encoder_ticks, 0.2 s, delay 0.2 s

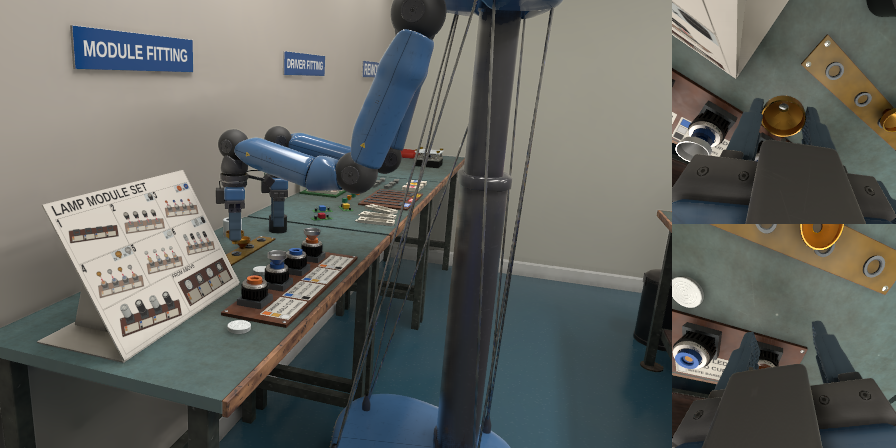R joints -24 5 100 0 -105 7, 430 -58 909, -1 0 -100, 30 -95 0, 62. L joints -13 13 91 1 -104 30, 501 116 912, -1 -1 -100, 30 -96 1, 46. Torso joints 779. Base. Camera 94 1486 1314, 10 -96 -25, -99 -12 4
1774,2104,3188,2050,849,2122,62,1900,2194,3080,2057,868,2394,46,779,0,0,2048

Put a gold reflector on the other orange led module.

1847,2228,2966,2047,951,2048,62,2030,2093,3222,2052,814,2261,38,779,0,0,2048
